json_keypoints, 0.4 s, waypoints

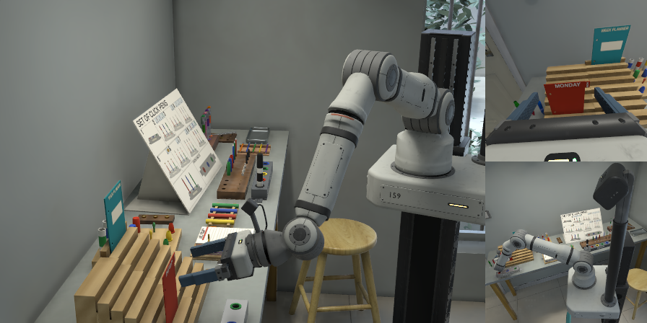R 760 -292 940, 34 -89 -29, -94 -35 0, 110. Base. Camera 1723 303 1531, -85 -43 -32, -45 89 0
{"arm": {"points": [719.2, -184.3, 974.9, 820.3, -268.8, 939.6, 698.7, -314.5, 939.8]}, "base": [0.0, 0.0, 0.000]}

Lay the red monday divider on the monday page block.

{"arm": {"points": [730.3, -200.0, 915.4, 830.8, -286.3, 882.5, 708.6, -330.6, 882.3]}, "base": [0.2, 0.0, 0.000]}
